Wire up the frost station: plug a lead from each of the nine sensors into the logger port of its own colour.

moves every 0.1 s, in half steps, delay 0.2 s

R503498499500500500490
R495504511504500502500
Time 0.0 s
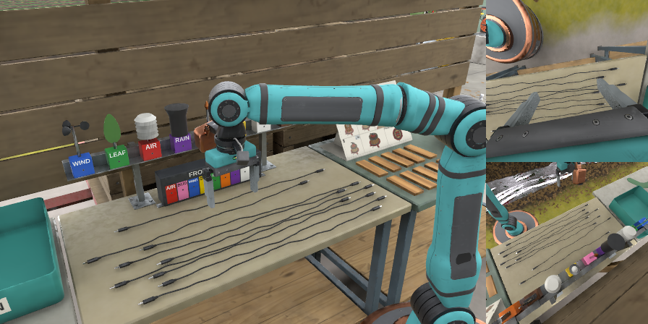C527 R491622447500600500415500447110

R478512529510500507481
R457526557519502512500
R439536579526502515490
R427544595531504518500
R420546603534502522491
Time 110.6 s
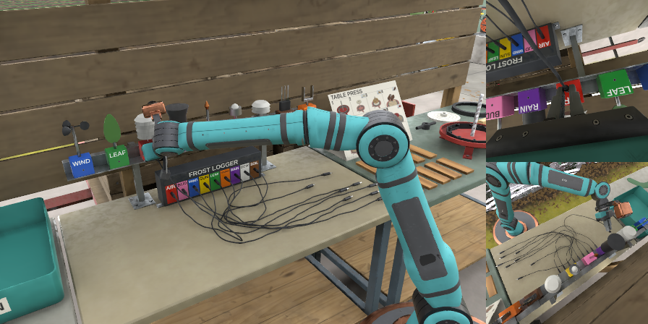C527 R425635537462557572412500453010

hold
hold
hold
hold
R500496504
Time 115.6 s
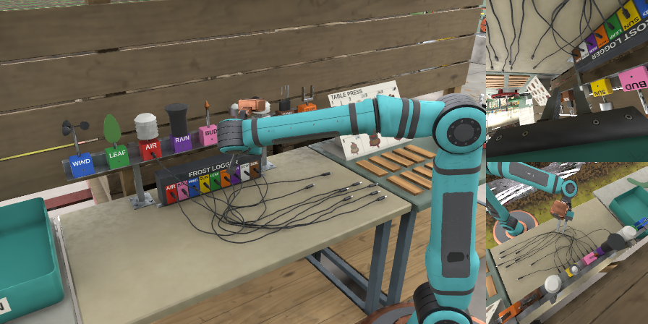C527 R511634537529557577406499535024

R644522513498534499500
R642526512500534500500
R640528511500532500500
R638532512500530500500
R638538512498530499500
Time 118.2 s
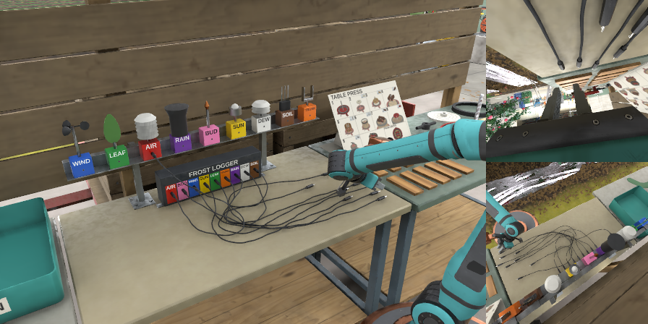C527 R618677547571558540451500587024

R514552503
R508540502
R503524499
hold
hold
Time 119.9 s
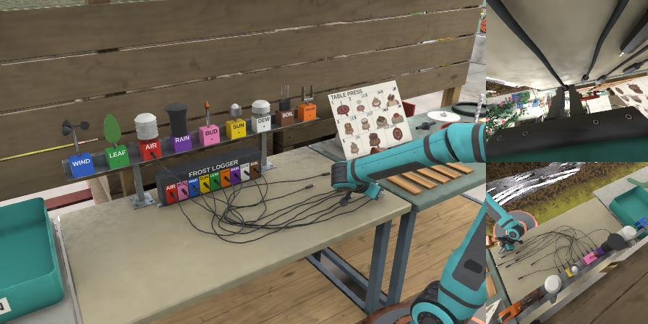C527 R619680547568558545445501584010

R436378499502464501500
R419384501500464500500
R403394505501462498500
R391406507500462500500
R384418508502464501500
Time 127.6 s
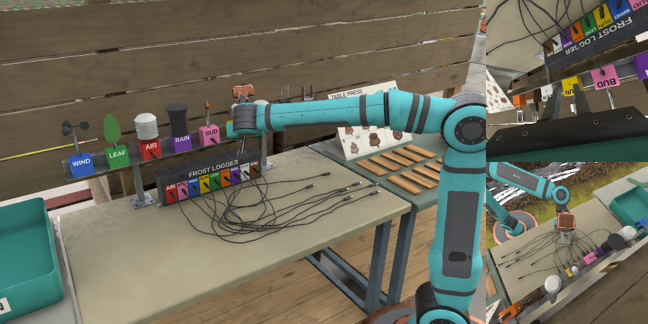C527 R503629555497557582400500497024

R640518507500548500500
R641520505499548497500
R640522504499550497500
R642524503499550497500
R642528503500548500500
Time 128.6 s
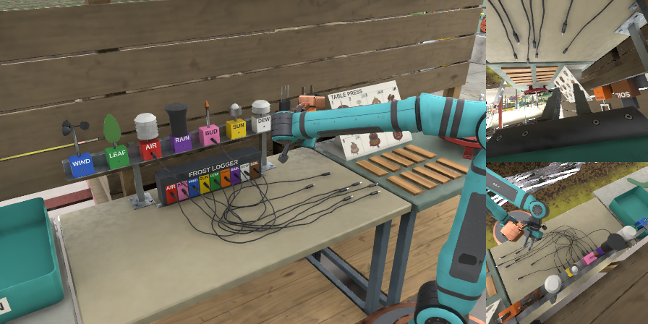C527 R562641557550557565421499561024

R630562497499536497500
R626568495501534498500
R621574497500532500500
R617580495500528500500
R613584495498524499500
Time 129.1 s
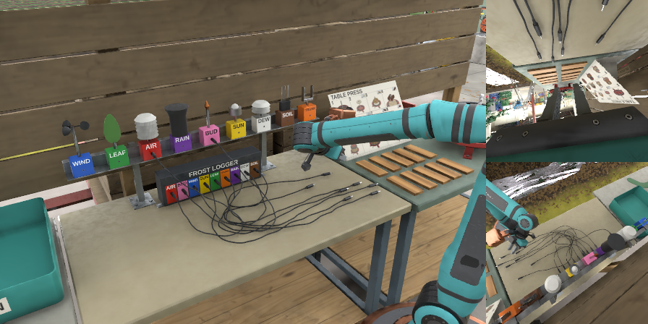C527 R589655557565557550440499580024

R605586493498522499500
R595582495498518499500
R574568495500514500500
R554548496500510500500
R530526498
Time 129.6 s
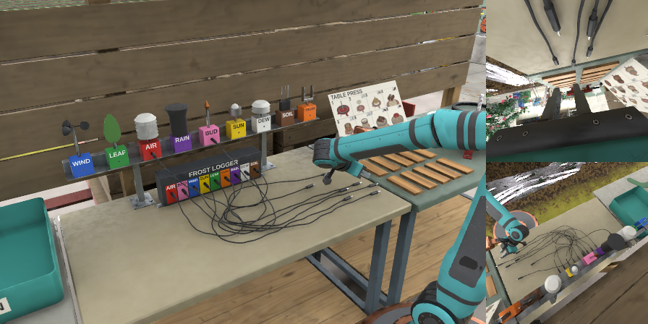C527 R611672556572557539453500588024

hold
hold
R501498498
hold
hold
hold
R499498497
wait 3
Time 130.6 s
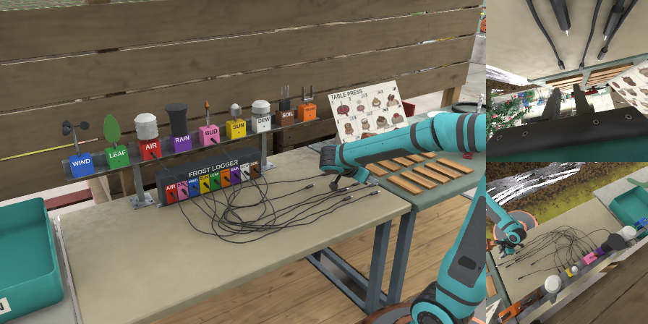C527 R614676556573557537455500589024

R507516499500502500500
R514536503500504500500
R522554505500506500500
R521560506
R517552502
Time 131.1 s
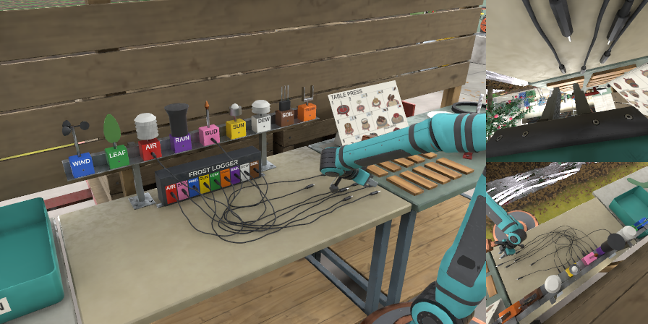C527 R616681557574557536456500590024

R509540500
R503522499
R501512498
hold
hold
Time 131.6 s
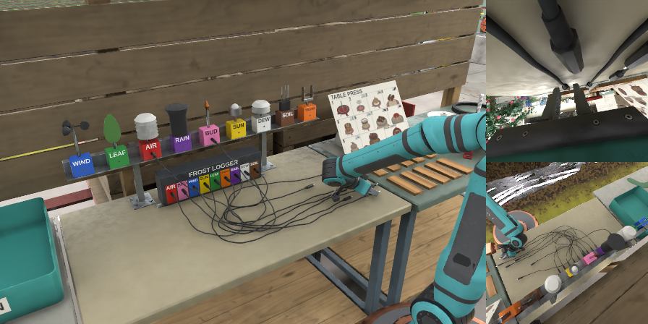C527 R618689557574557535457500590024

hold
R501498498500502500476
hold
hold
hold
hold
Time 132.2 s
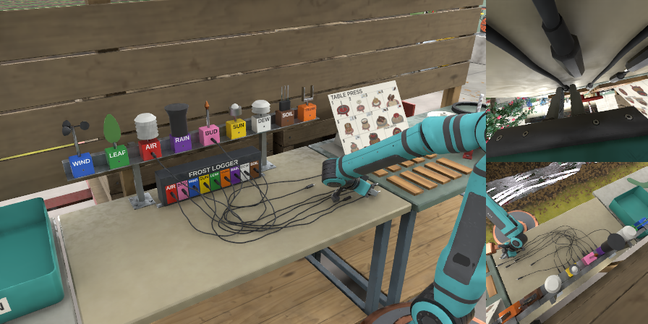C527 R618689557575557534458500591011

hold
R496474498500494500500
R490446497500490500500
R477410493500484500500
R465388489502480501500
R446380486502476501500
R429384481502474501500
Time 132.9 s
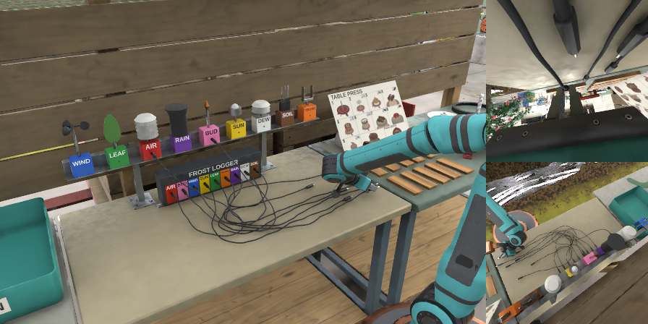C527 R615680557572557539452500588011

R408400478500474500500
R394414475500474500500
R381430473500476500500
R374442469500476500500
R370452469500476500500
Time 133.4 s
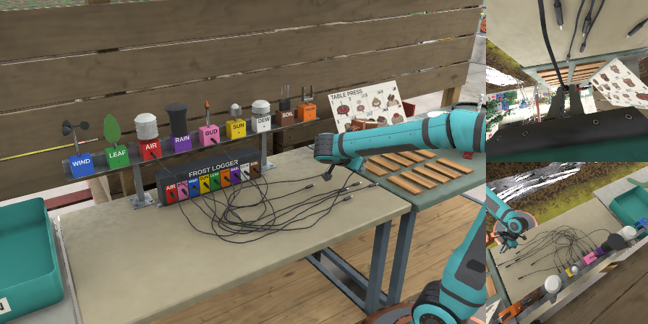C527 R598658552563557552437500577011

R368454468500476500500
R368456468499476502500
R366458468499478502500
R366460468500478500500
R364462467500476500500
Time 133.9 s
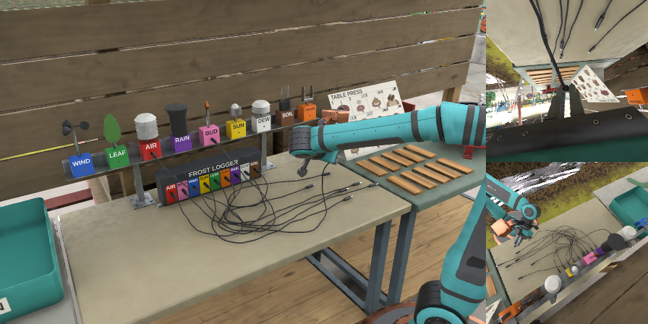C527 R569647546553557562424500565011

R364466467500476500500
R365468465499476502500
R365472465500476500500
R363474464500476500500
R363476464502476501500
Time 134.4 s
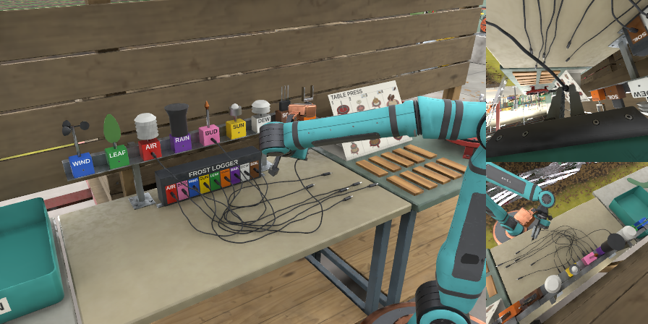C527 R540639538542557570414500551011

R362478463501476503500
R362482463499476502500
R362484463499476502500
R362488463500476500500
R361488460502476501500
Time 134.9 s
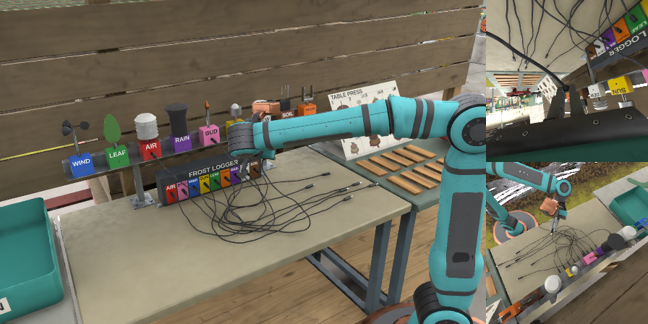C527 R510634530529557577406500535011

R362490459502476501500
R362490459501476503500
R363492461499476502500
R363492461500476500500
R363494461500476500500
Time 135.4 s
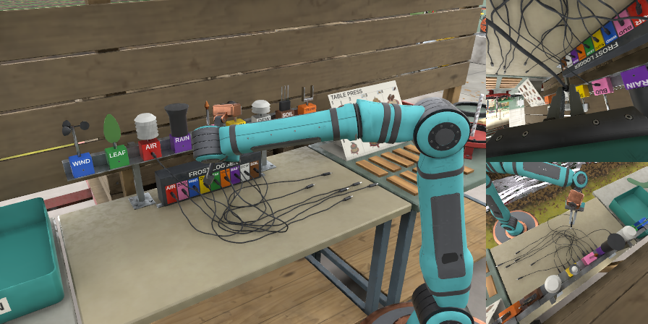C527 R480632521515557581402500518011

R362494459502476501500
R362492459501476503500
R362492459501476503500
R363492459499476502500
R363492459500476500500
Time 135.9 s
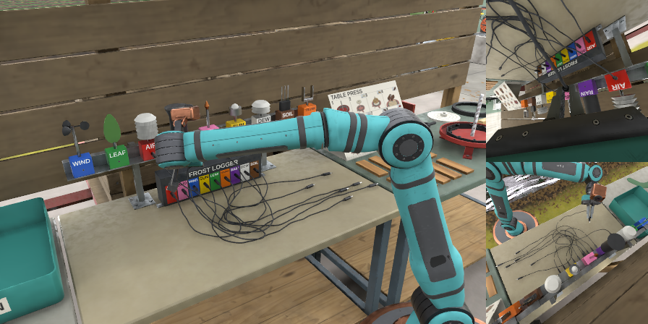C527 R450631512501557582400500501011

R362492459502476501500
R362492459502476501500
R363492457501476503500
R364492458499476502500
R363494464501476503500
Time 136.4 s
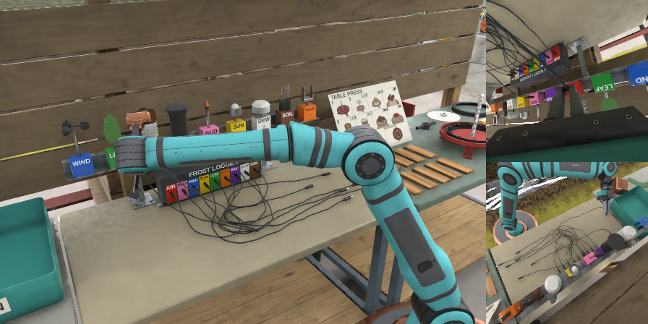C527 R420630503487557581401501484011

R364498476502474501500
R370506499502474501500
R379514526499474502500
R399522556499476502500
R420526574501476503500
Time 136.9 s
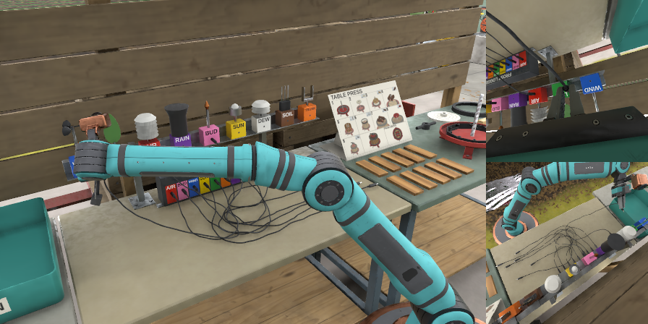C527 R391630497473558577406501466011

R445524573501482503500
R466518559501486503500
R484510537
R494502517
hold
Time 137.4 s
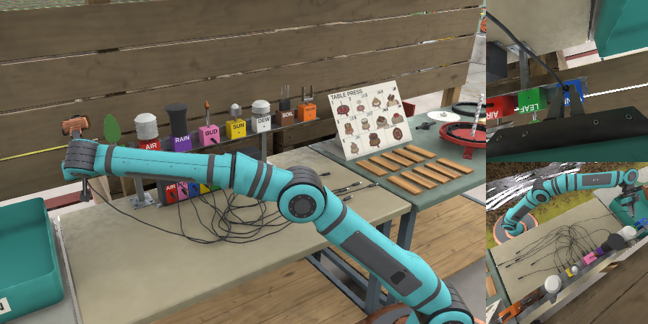C527 R375635510462557572412500453011

hold
hold
hold
hold
R504496500
R506494501
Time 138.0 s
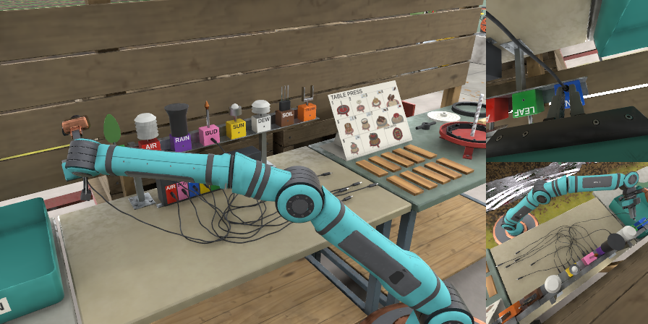C527 R375636512461557572412500452011

hold
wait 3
R501496503
R498496508
R495498513
R494498517
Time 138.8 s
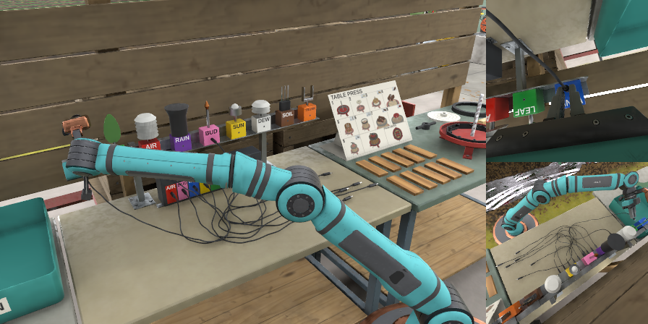C527 R375635512461557572412500452011

R492498521
R490498524
R489498526
R490500524
R490500520
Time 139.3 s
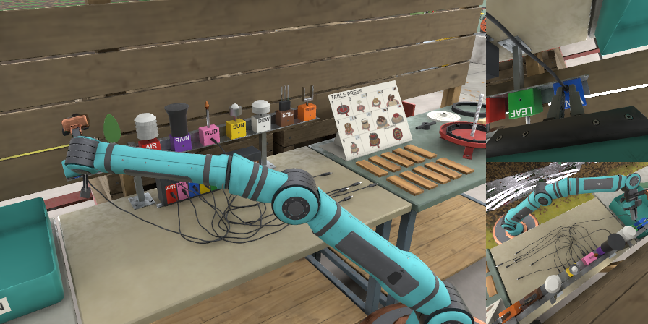C527 R373636516461558572412500453011

hold
R496498507
R500498500
hold
hold
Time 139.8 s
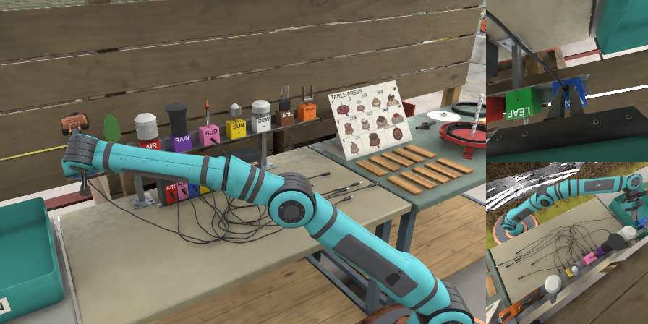C527 R373635517462558572412500453010

R501496503
hold
hold
R503496499500500500500
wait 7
R504496497500500500514
hold
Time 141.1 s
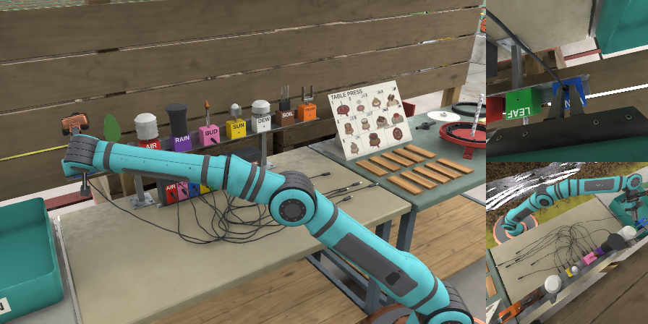C527 R373635517462558572412500453010

hold
hold
R506494496
R514484480502504501500
R529472461502510501500
R551456436502518501500
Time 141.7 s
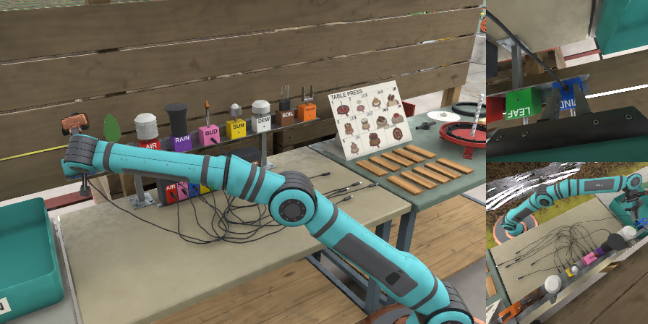C527 R373635516462558572412500453024

R576450426502524501500
R606456442499530502500
R631472468500534500500
R644490504500536500500
R647502521500534500500
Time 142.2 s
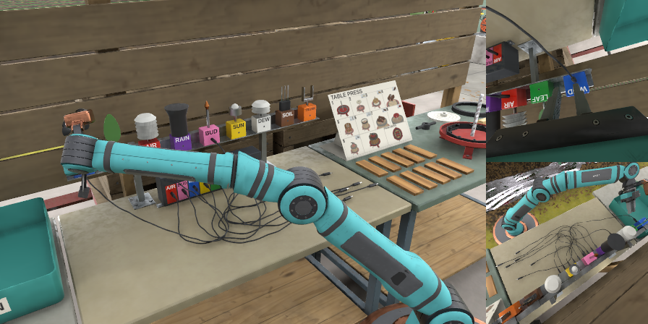C527 R387628504473557577406500467024

R646510532498534499500
R645512536498532499500
R647512537499532497500
R646512539499532497500
R647510537498534499500
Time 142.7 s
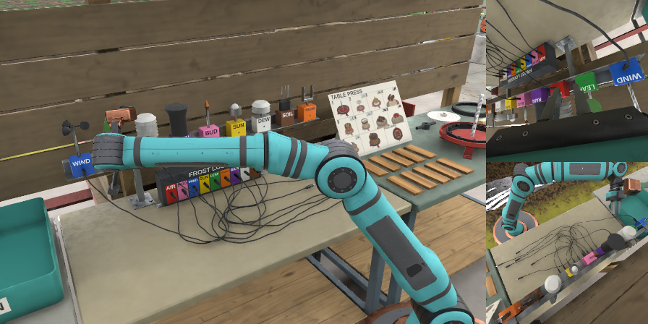C527 R417629509492557582400499491024

R647512537498534499500
R645510536500534500500
R647510537501534498500
R645510536500534500500
R646512534498532499500
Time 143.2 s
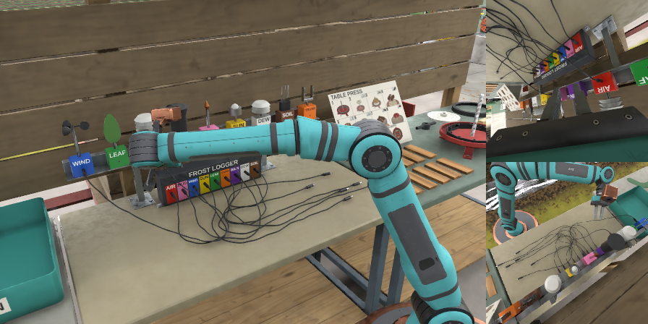C527 R448632517512557581401499515024

R646512534498532499500
R646514534498532499500
R645516533498532499500
R645518533498532499500
R643520533499532497500
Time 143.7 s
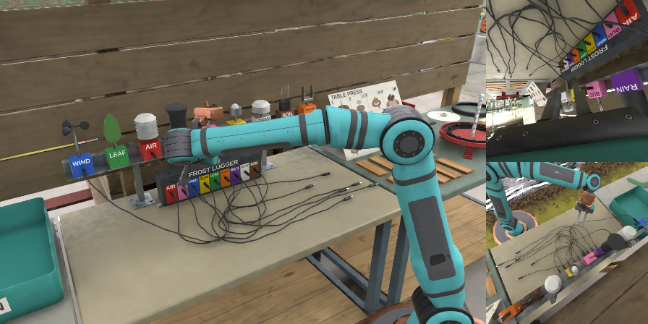C527 R479635525531557576407499538024

R644524531499530497500
R642528530500528500500
R642532530500528500500
R640536529500526500500
R637540530498526499500
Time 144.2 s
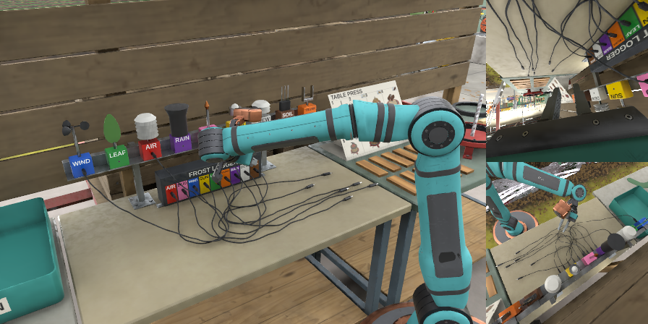C527 R510640532546557568418499557024

R637544527498524499500
R635546526498522499500
R633550525500520500500
R631554524500520500500
R629558525500518500500
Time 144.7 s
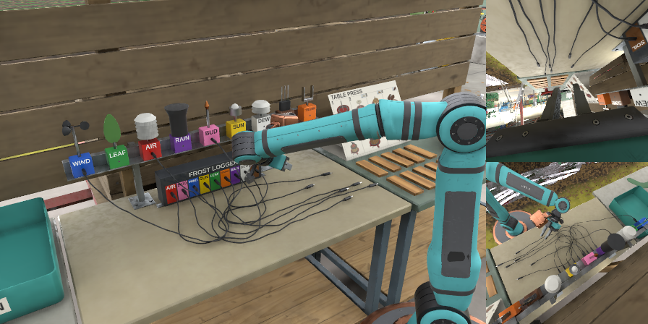C527 R539650538558557558429500571024

R627560524500518500500
R625564523500516500500
R624566521500514500500
R620566521500514500500
R612562519500512500500
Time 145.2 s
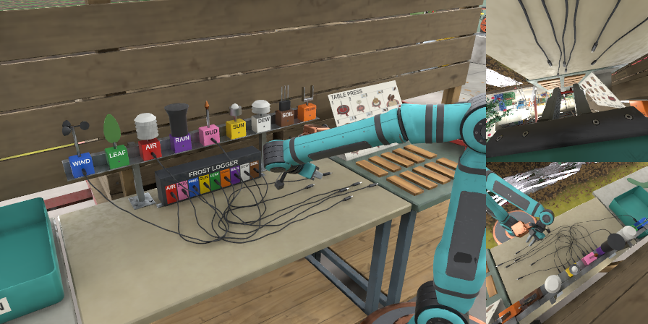C527 R566663544565557550439500580024

R590550517500510500500
R566536511500506500500
R536518505500504500500
R515508501
hold
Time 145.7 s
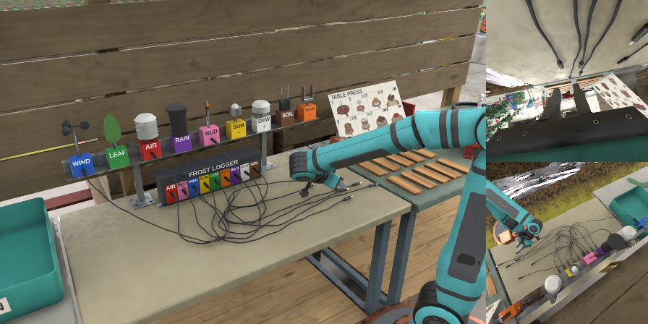C527 R586675547569557545446500584024

hold
hold
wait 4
R506518501
R512536506
R520556510
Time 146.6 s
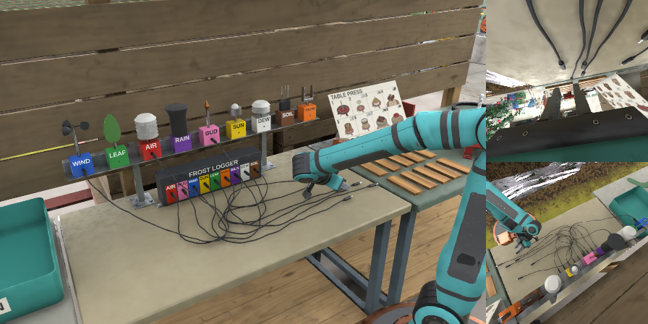C527 R587676548569557544446500584024

R521558511
R517552506
R510540503
R504524500
R503512499
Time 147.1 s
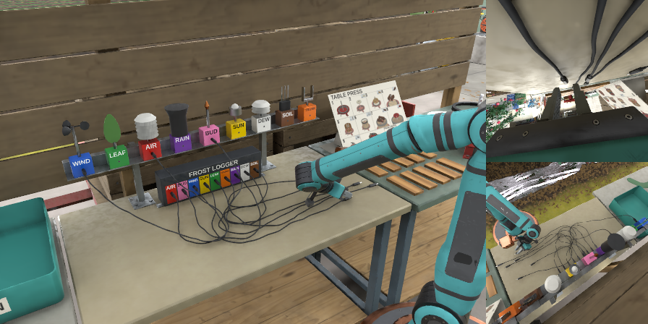C527 R591687550569557544446500584024

R501502498
hold
R501498498500500500476
hold
hold
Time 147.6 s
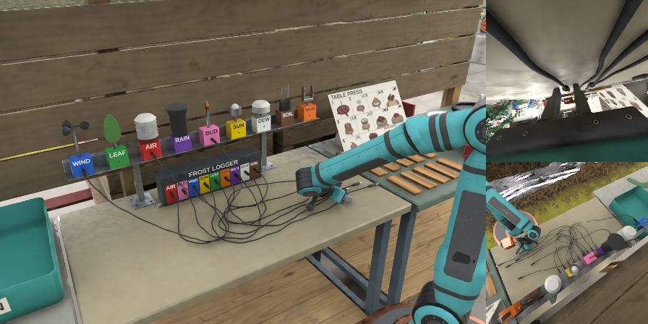C527 R591690549569557544446500584012

hold
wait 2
R496474498500492500500
R490446497500484500500
R479408496499472502500
R471384496499462502500
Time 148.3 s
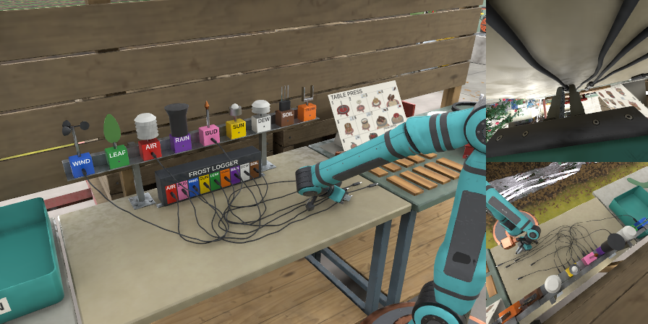C527 R590686549568557547443500582011

R459370501500456500500
R448368505502452501500
R435372509502452501500
R421378514502452501500
R408386518502452501500
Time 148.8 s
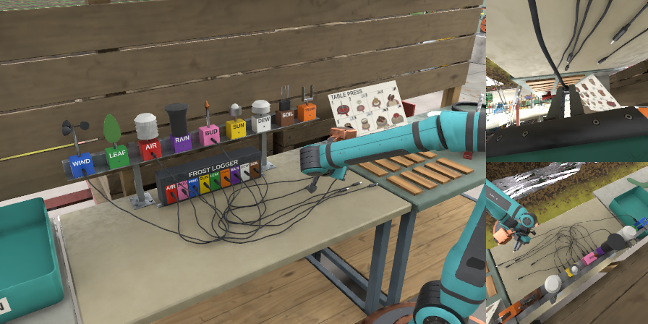C527 R579658550547558567418500558011

R397398521502452501500
R385410522502452501500
R376422522502452501500
R368436520500450500500
R362448519502450501500
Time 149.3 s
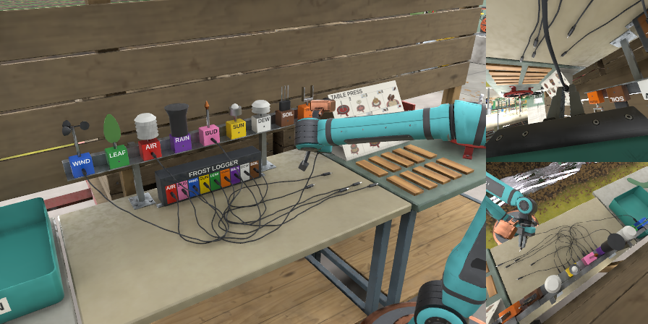C527 R558639554524558578404500529011

R357462517502450501500
R352470517501452503500
R357480521499452502500
R363488531499452502500
R375500546501452503500
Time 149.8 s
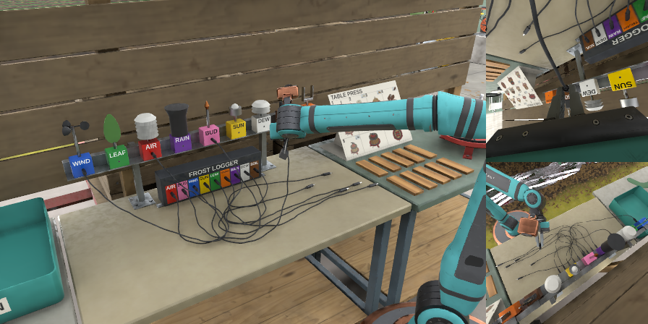C527 R527630558495557582400501494011

R387510559501454503500
R405520573501458503500
R422528579499462502500
R444526575499468502500
R462522561501476503500
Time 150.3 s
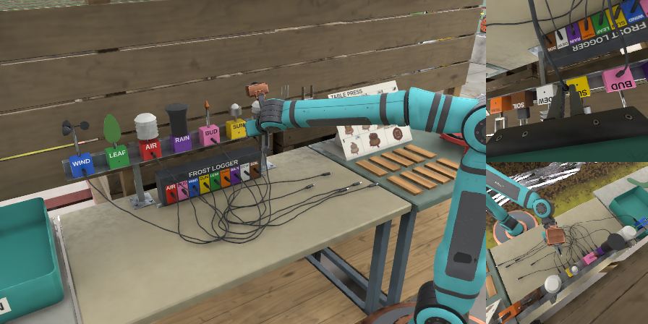C527 R503632570469558576408501462011

R481512537
hold
hold
hold
hold
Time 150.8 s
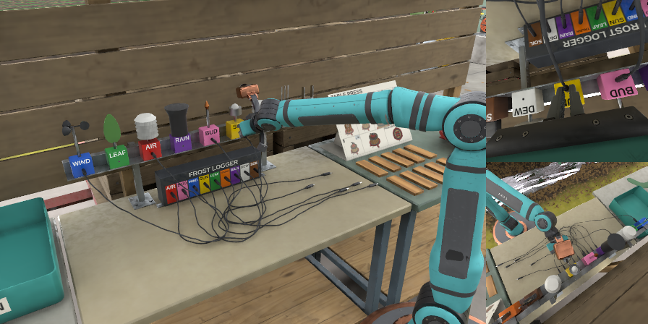C527 R498635578461557572412500452011

hold
R503500499
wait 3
R501498503
R498498508
R495498513
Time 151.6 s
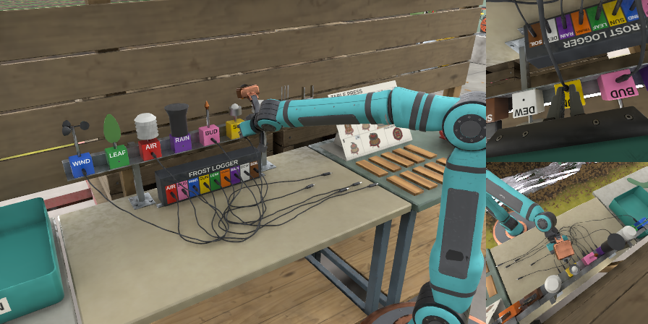C527 R498636579461557572412500453011

R494498517
R492498521
R490498524
R489500526
R488500523
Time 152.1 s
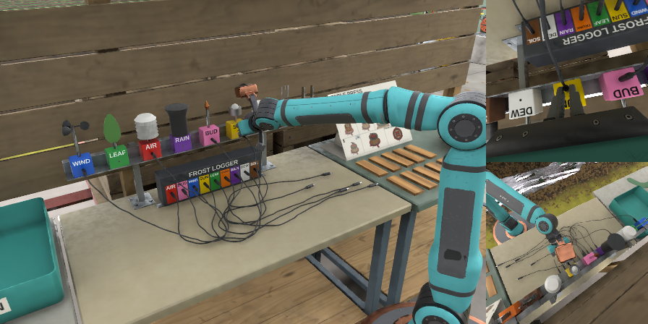C527 R496636582461557572412500453011

R489502521500498500500
R492502516
R495500509
R498500504
R499500502504500502500
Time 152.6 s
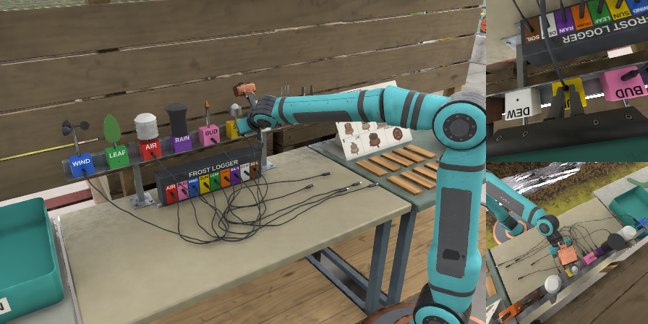C527 R496636583461559571412500452011

hold
hold
hold
R503496499500500500500
hold
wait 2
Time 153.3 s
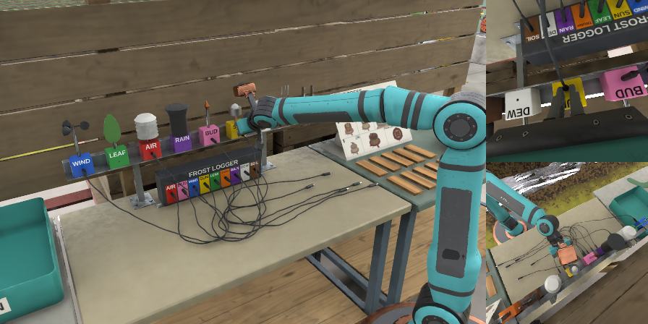C527 R496636583461558571412500452011

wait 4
R504496497500500500513
hold
hold
hold
R505496496502502501500
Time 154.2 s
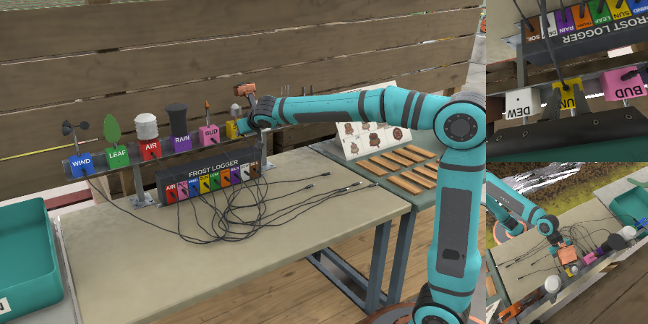C527 R496635583462558571412500452024

R514486482501508503500
R525476464501518503500
R547460439502530501500
R565456425502538501500
R583460430500544500500
R596474448500548500500
